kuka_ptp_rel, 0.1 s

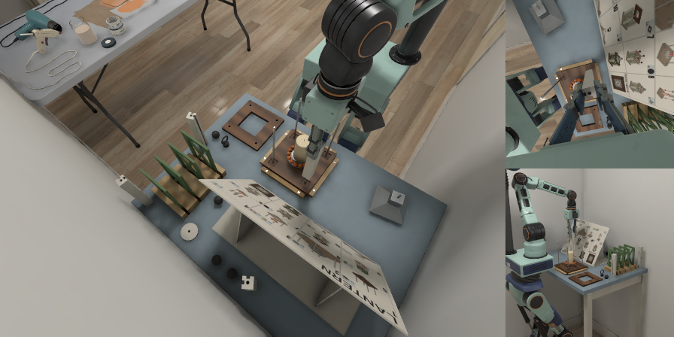R joints -89 40 -94 121 43 70 64, 382 108 226, 0 0 -100, 100 1 0, 23. Torso joints 374. Base. Camera 692 203 698, -33 -33 -88, -63 78 -6

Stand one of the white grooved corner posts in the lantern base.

PTP_REL {A1 0.70, A2 0.34, A3 1.87, A4 1.56, A5 1.81, A6 -2.46, A7 -0.84}
GRIP(11.6)
